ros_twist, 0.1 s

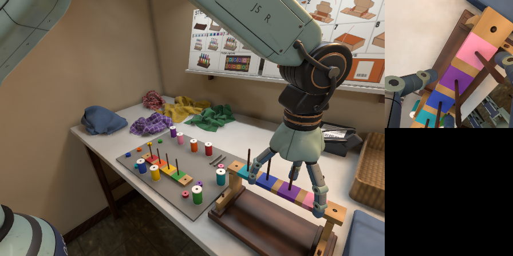R 467 -350 914, 5 1 -100, -100 0 -5, 104, tips 0 -26 146, 66 39 147, -66 39 147. Base. Camera 108 -431 1228, 62 64 -46, 69 -72 -8

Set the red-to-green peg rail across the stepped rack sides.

twist: {linear: {x: -0.011, y: 0.053, z: 0.144}, angular: {x: 0.01, y: 0.04, z: 0.35}}
gripper: {position: 0.103}
thumb: {thumb_x: 0.000, thumb_y: 0.000, thumb_z: 0.000}
index: {index_x: 0.000, index_y: 0.000, index_z: 0.000}
middle: {middle_x: 0.000, middle_y: 0.000, middle_z: 0.000}
cmd_vel: {linear: {x: 0.000, y: 0.000}, angular: {z: 0.00}}
